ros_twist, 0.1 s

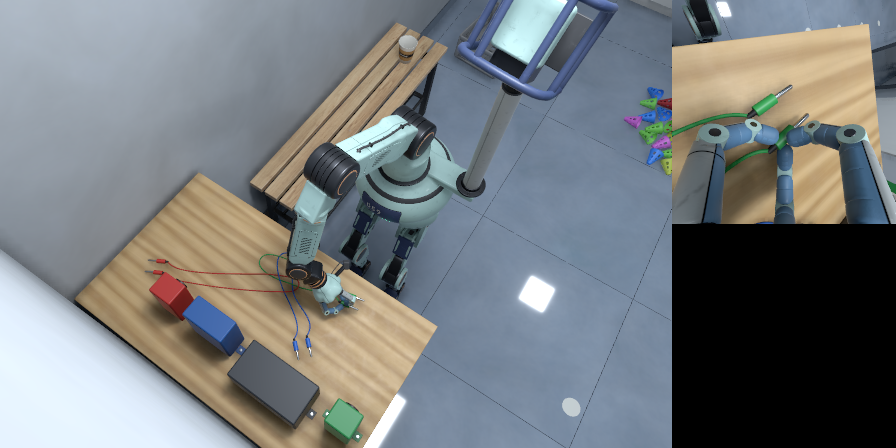R 404 81 24, -15 55 -83, 73 62 28, 12, tips 0 -15 131, 10 6 130, -12 8 132. Base. Camera 861 332 1551, -39 -25 -89, -57 82 2

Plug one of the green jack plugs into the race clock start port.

twist: {linear: {x: 0.000, y: 0.001, z: 0.099}, angular: {x: 0.00, y: 0.00, z: 0.00}}
gripper: {position: 0.000}
thumb: {thumb_x: 0.000, thumb_y: 0.010, thumb_z: -0.009}
index: {index_x: -0.002, index_y: -0.011, index_z: -0.001}
middle: {middle_x: 0.010, middle_y: -0.010, middle_z: 0.000}
cmd_vel: {linear: {x: 0.000, y: 0.000}, angular: {z: 0.00}}
